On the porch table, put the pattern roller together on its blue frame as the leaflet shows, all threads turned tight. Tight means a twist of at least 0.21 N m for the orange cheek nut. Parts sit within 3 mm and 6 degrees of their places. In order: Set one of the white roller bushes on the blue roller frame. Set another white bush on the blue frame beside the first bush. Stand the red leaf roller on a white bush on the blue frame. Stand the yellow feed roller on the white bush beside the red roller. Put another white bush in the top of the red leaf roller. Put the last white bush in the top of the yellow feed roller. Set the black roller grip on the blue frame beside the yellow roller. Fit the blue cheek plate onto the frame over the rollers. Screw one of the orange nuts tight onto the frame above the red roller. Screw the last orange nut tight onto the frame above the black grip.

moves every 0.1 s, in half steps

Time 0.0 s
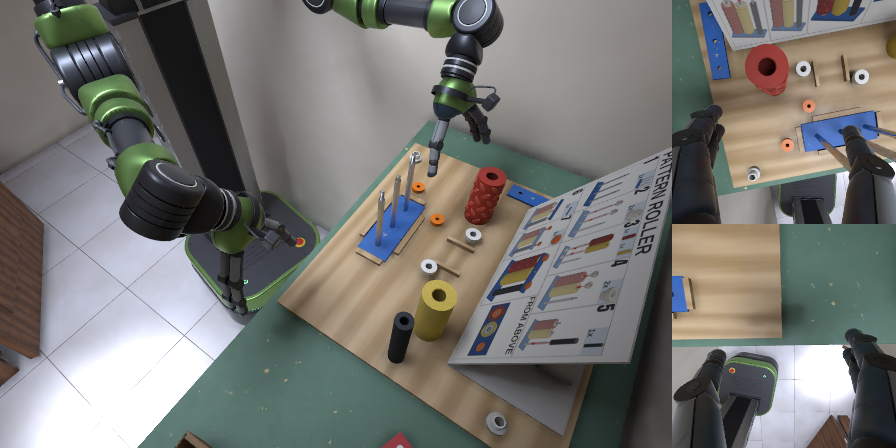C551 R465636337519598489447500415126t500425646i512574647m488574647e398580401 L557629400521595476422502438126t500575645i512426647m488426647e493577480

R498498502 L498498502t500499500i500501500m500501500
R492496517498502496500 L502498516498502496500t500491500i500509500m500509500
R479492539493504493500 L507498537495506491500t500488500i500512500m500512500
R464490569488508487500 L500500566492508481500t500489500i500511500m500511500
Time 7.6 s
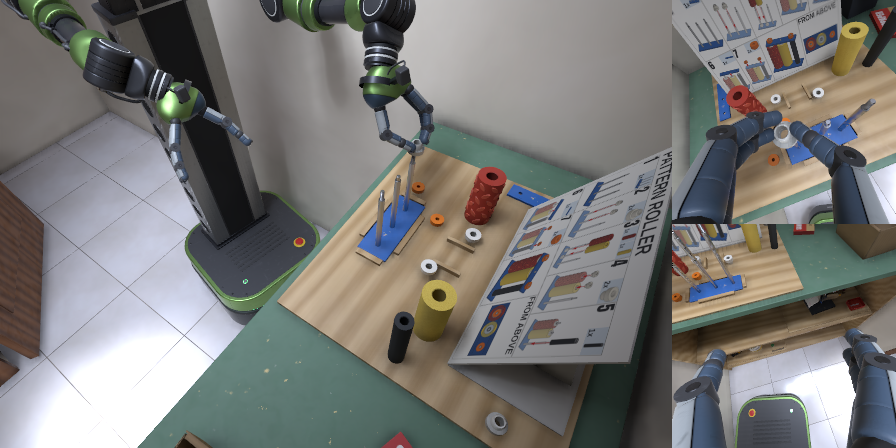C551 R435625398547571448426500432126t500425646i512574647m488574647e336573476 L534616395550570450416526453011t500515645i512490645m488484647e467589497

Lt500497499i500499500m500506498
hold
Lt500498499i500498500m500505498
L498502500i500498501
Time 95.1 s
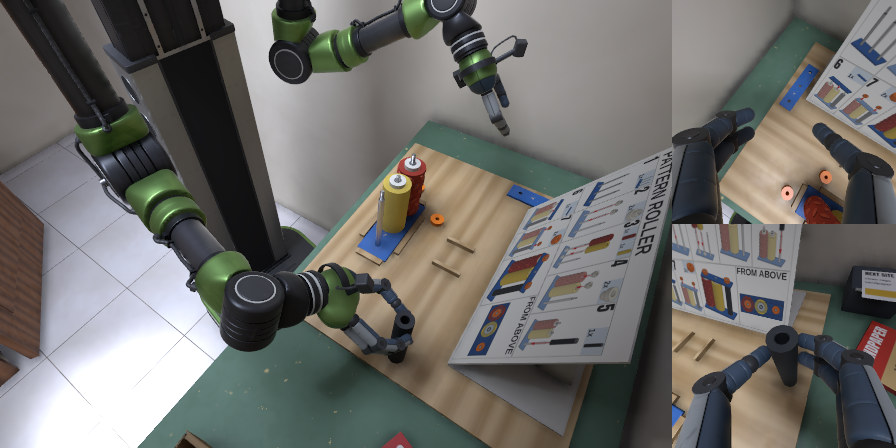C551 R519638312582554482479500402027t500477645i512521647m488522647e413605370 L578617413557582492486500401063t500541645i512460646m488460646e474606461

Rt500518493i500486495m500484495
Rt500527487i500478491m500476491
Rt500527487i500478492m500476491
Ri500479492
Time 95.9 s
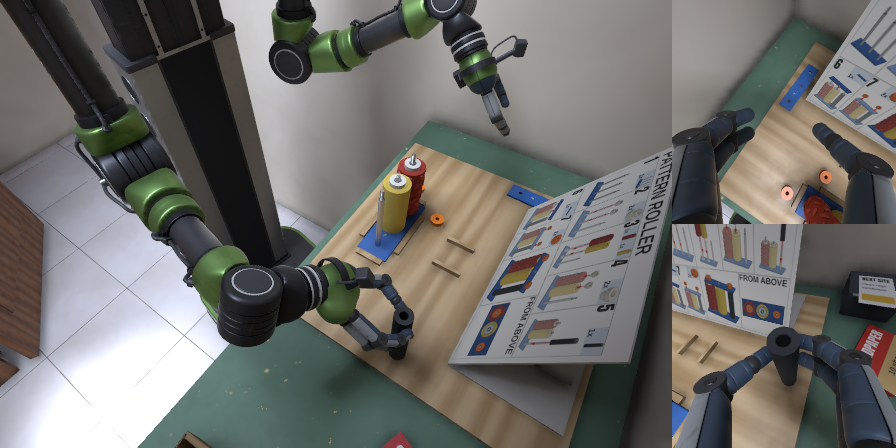C551 R519633313582555482479500402021t500481644i512519646m488520646e413605370 L578617413557582492486500401063t500541645i512460646m488460646e474606461

R496400531500488500500
R495386543500484500500
R494376551500480498500
R495372557500480498500t500523490i500481493
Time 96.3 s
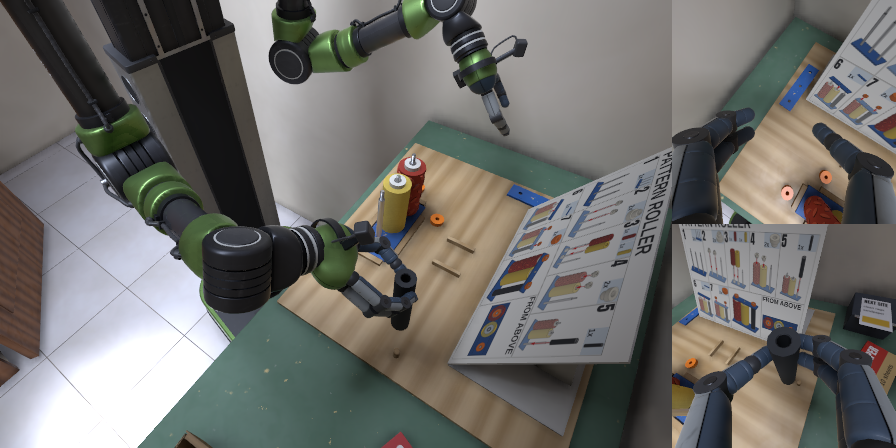C551 R519614319583555489487500401021t500481644i512519646m488520646e414605370 L578617413557582492486500401063t500541645i512460646m488460646e474606461

R494376563500478500500
R493384573500476500500
R492406592500476500500
R490436612500476500500
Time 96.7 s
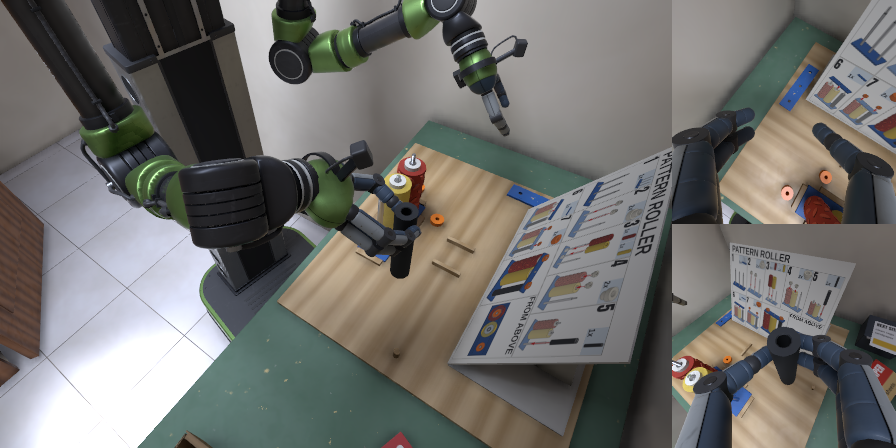C551 R518594332584555500500499400021t500481644i512519646m488520646e417604368 L578617413557582492486500401063t500541645i512460646m488460646e474606461

R488464629502476500500
R489484636502478498500
R487494637502478498500
R489498632500480498500
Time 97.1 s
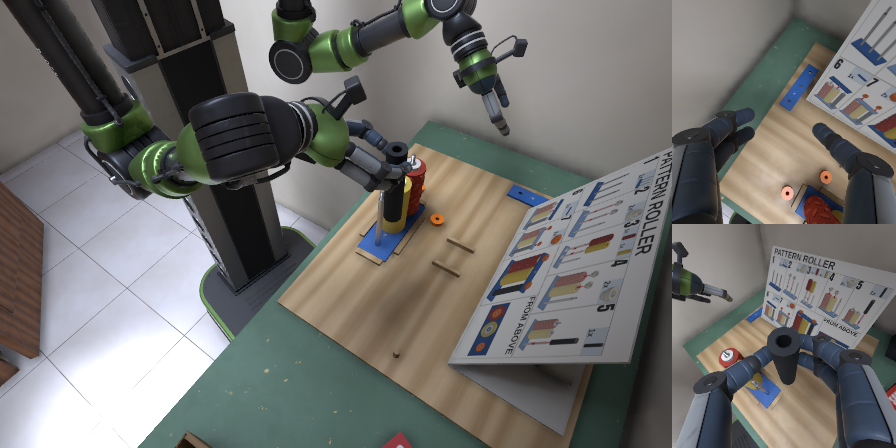C551 R517590355583554511513500401021t500481644i512519646m488520646e414605375 L578617413557582492486500401063t500541645i512460646m488460646e474606461

R490506610500482500500
R492518580500486500500
R494520547
hold
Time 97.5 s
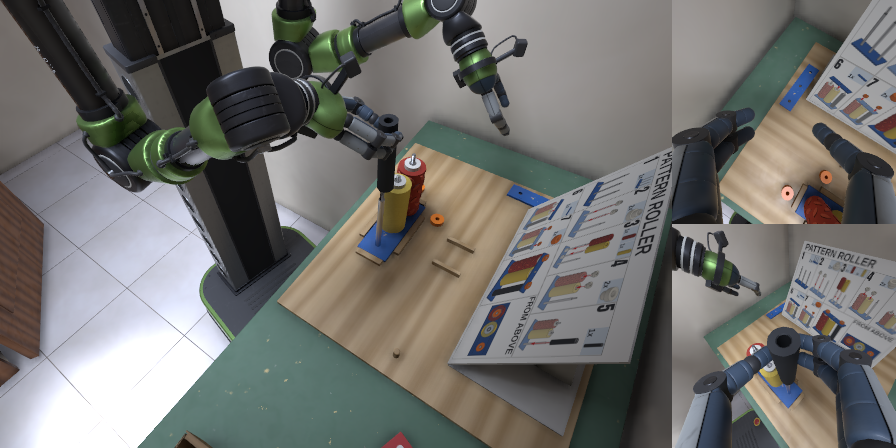C551 R516592370582555518521499402021t500481644i512519646m488520646e409606379 L578617413557582492486500401063t500541645i512460646m488460646e474606461

R497506506
hold
hold
hold
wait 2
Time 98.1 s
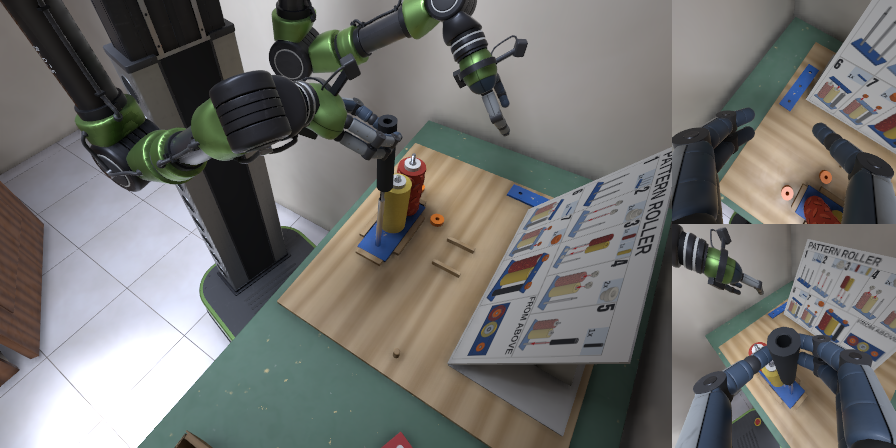C551 R516593371582554518522500402021t500481644i512519646m488520646e409606380 L578617413557582492486500401063t500541645i512460646m488460646e474606461

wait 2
R498500500499500504500
R498504498495500507500t500522491
R498514500495500507500
R496524501
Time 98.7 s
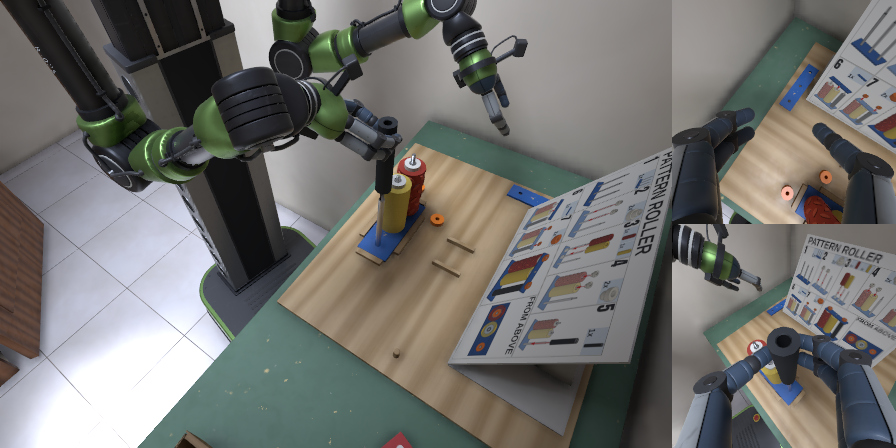C551 R516594371580557517522498402021t500481644i512519646m488520646e410606379 L578617413557582492486500401063t500541645i512460646m488460646e474606461

R496530502
R496532501m500478491
R498532500t500522491i500482493
R498530500
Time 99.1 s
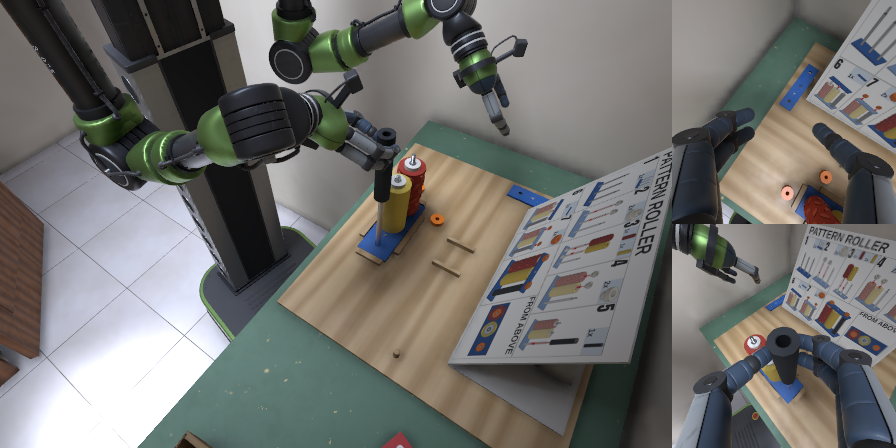C551 R516600371580558517522498402021t500481644i512519646m488520646e407606381 L578617413557582492486500401063t500541645i512460646m488460646e474606461

R498522500
hold
hold
hold
R496498502
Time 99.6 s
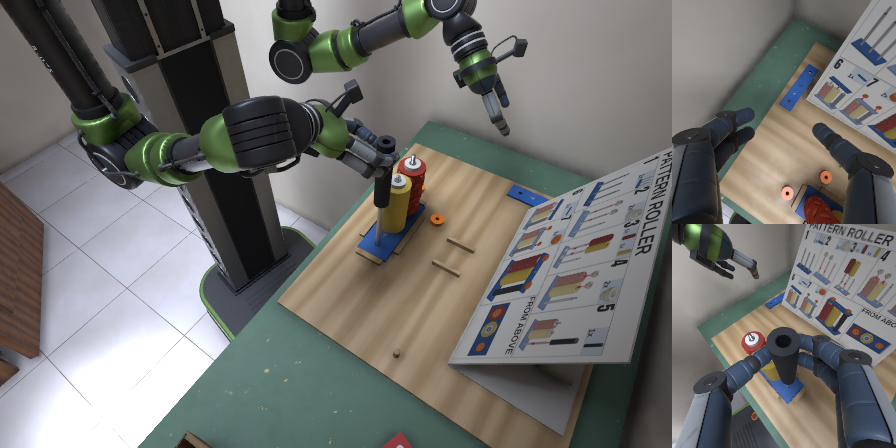C551 R516603371580558517522498402021t500481644i512519646m488520646e406606381 L578617413557582492486500401063t500541645i512460646m488460646e474606461

hold
R496510502
R498534500
R498562500
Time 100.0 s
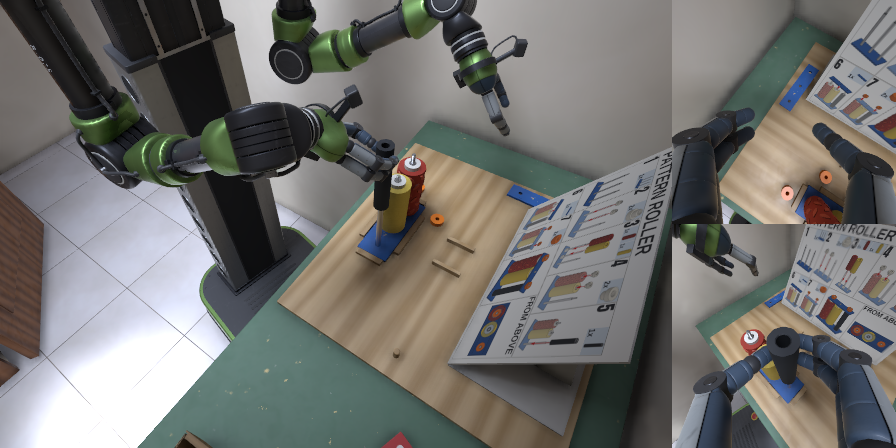C551 R516606371580558517522498402021t500481644i512519646m488520646e405607382 L578617413557582492486500401063t500541645i512460646m488460646e474606461

R498586500
R496602501
R496608501
R496602501
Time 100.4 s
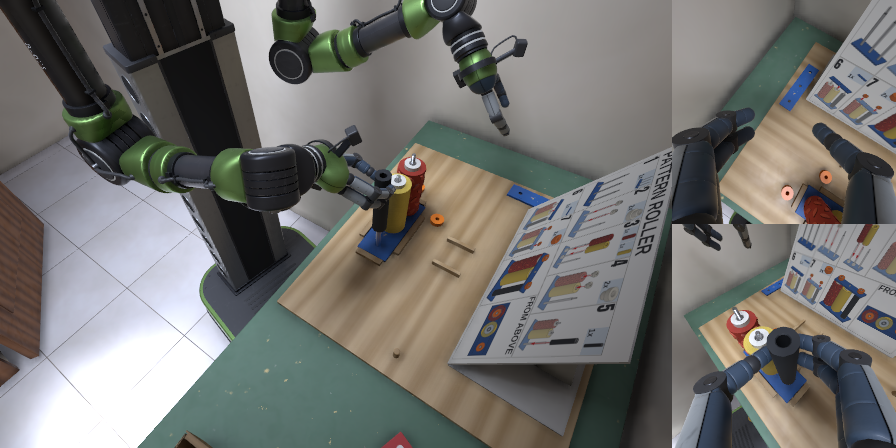C551 R516623371580558517522498402021t500481644i512519646m488520646e401607384 L578617413557582492486500401063t500541645i512460646m488460646e474606461

R498588500
R498568502
R496548502
R496530502
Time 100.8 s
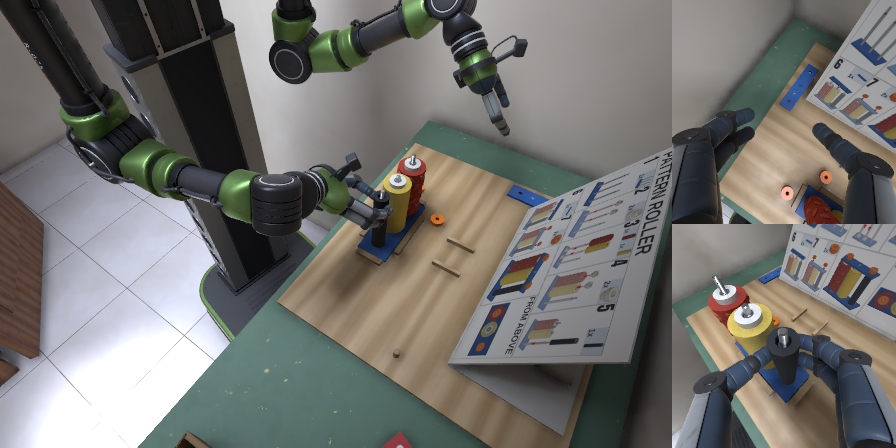C551 R516635371580558517522498402021t500481644i512519646m488520646e399607385 L578617413557582492486500401063t500541645i512460646m488460646e474606461

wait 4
Rt500511496i500491497m500488496
Rt500501500i500499500m500499500
Rt500499500i500501500m500501500
Rt500497500i500502500m500502500
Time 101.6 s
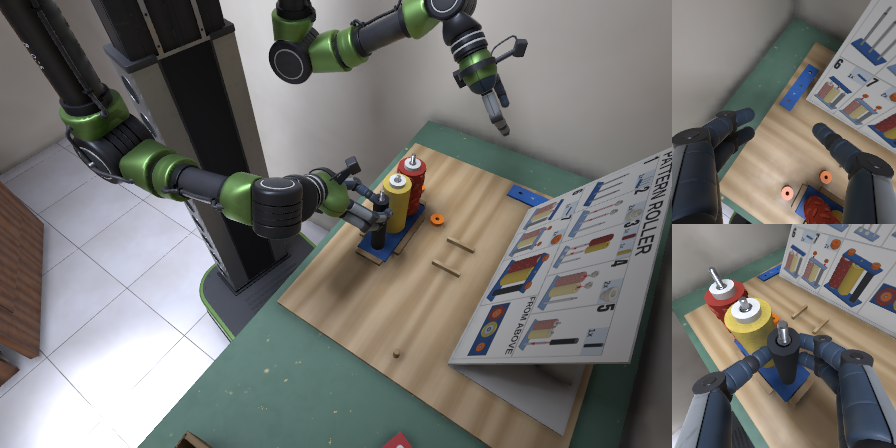C551 R515636371580558517522498402026t500478644i512521646m488522647e399607385 L578617413557582492486500401063t500541645i512460646m488460646e474606461

Rt500497500i500503500m500503500
Rt500497500i500503500m500503500
hold
Rt500498501i500503500m500502500
Rt500497501m500502500
Ri500502500
Ri500502500
Rt500498500
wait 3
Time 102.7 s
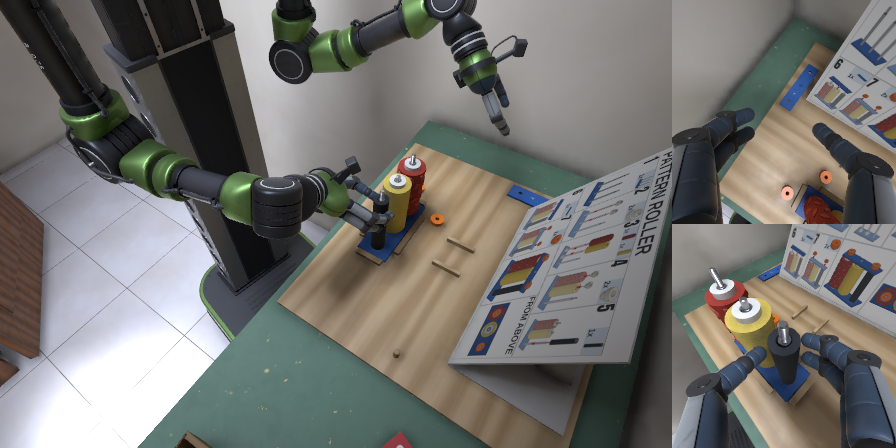C551 R515636371580558517522498402038t500472645i512527646m488527647e399607385 L578617413557582492486500401063t500541645i512460646m488460646e474606461

R483482496
R467464492
R452452488500508502500
R452452486501518504500
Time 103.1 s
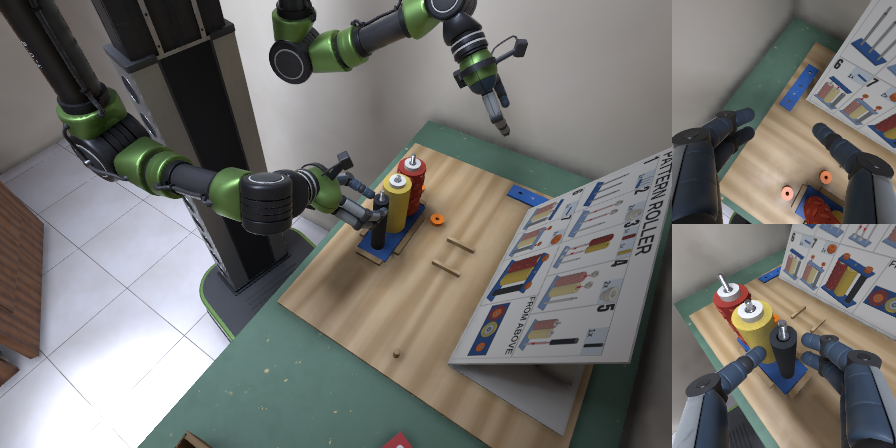C551 R511632370580558516521498402038t500472645i512527646m488527647e396606387 L578617413557582492486500401063t500541645i512460646m488460646e474606461

R462466487502530504500
R474480487503538506500
R482492482503542506500
R481496476503544506500
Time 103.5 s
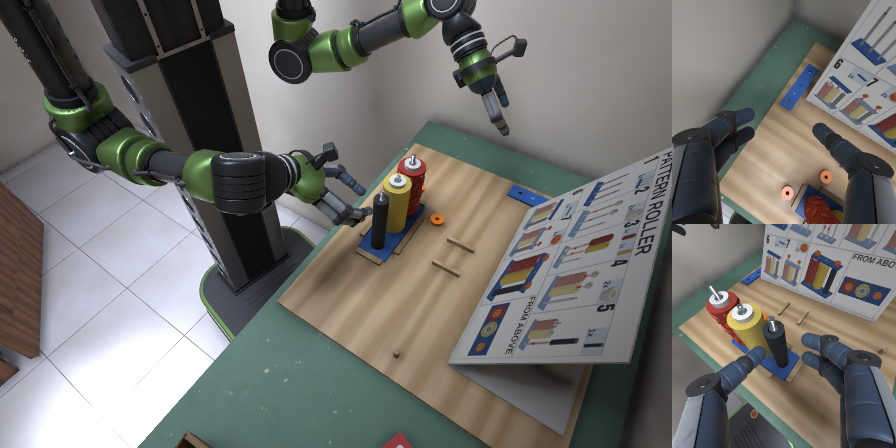C551 R506627367579561501501500400038t500472645i512527646m488527647e388605392 L578617413557582492486500401063t500541645i512460646m488460646e475606461

R476498467503546506500
R470498457503546506500
R465498448503544506500
R462498440501544506500
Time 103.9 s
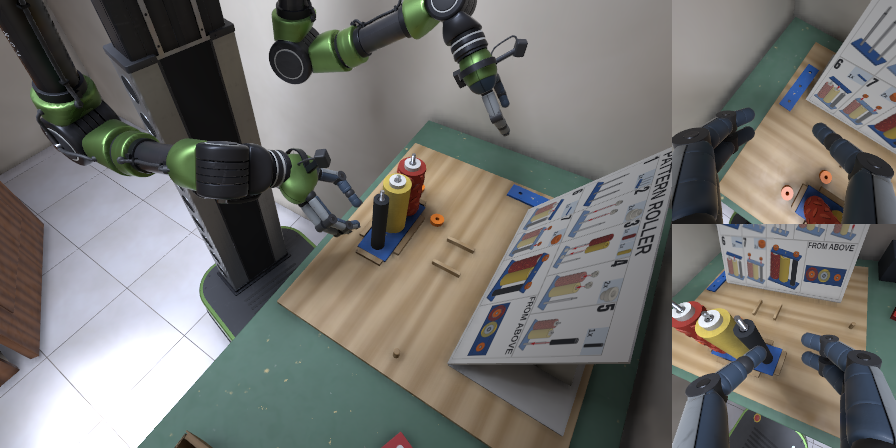C551 R501627359575564481474502403038t500472645i512527646m488527647e381604395 L578617413557582492486500401063t500541645i512460646m488460646e475606461

R460498437501544506500
R459498435503546506500
R459498435503546508500
R459498435503546508500
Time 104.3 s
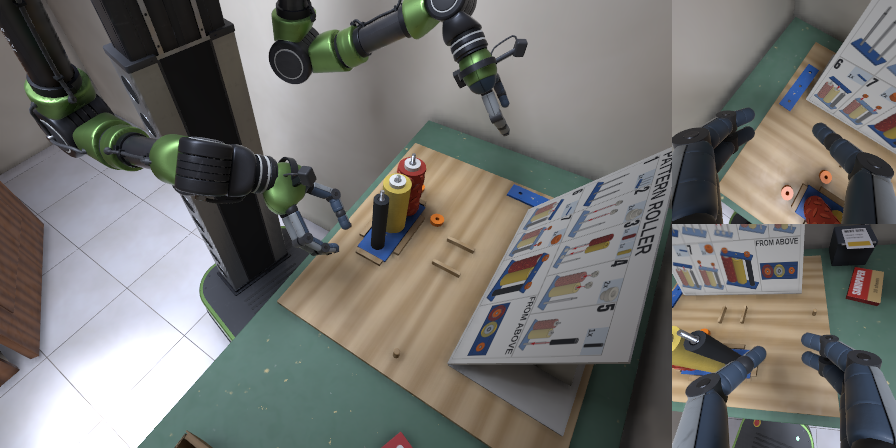C551 R494627348564567464450502414038t500472645i512527646m488527647e378603399 L578617413557582492486500401063t500541645i512460646m488460646e475606461

R462498436501542506500
R464498442501540506500
R470498453501534504500
R477498465501526504500
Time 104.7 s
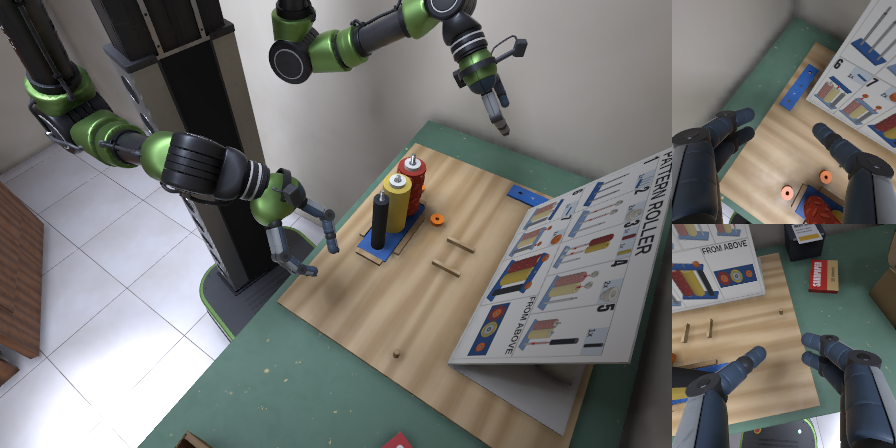C551 R488627337552570451430501428038t500472645i512527646m488527647e377602401 L578617413557582492486500401063t500541645i512460646m488460646e475606461

R485498480
R493498491
R498500498500502500500
R498500500
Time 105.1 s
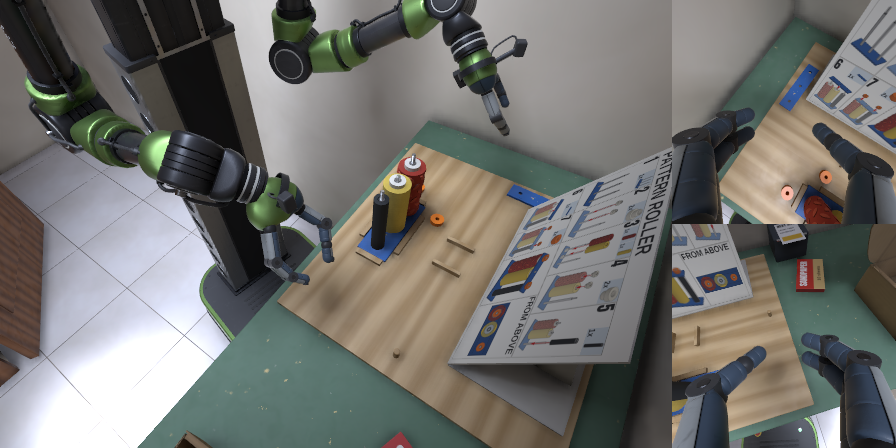C551 R486627334548571448426500433038t500472645i512527646m488527647e377602401 L578617413557582492486500401063t500541645i512460646m488460646e475606461

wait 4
L498498502
hold
hold
Lt500502501i500498501m500498501
Lt500511502i500490502m500490502
Lt500520502i500482502m500483502
Lt500526500i500473500m500473500
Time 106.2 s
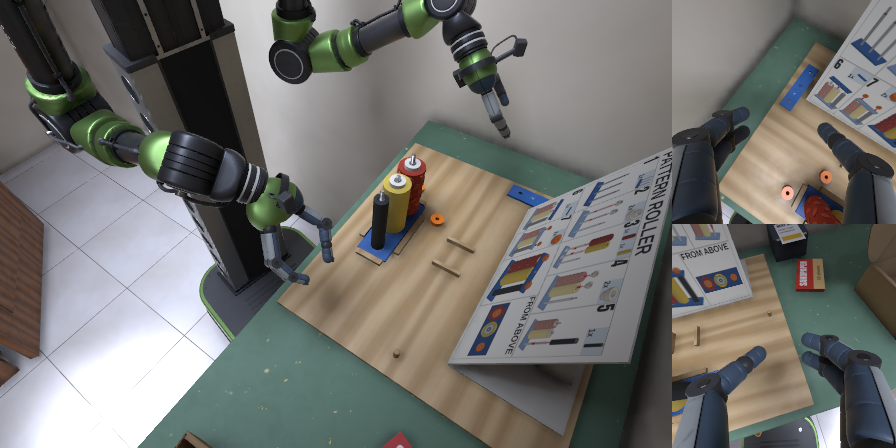C551 R486627334548571448426500433038t500472645i512527646m488527647e377602401 L578617413557582492486500401082t500551648i512451648m488451648e475606461

Lt500523498m500479499
Lt500516498i500483498m500483498
hold
hold
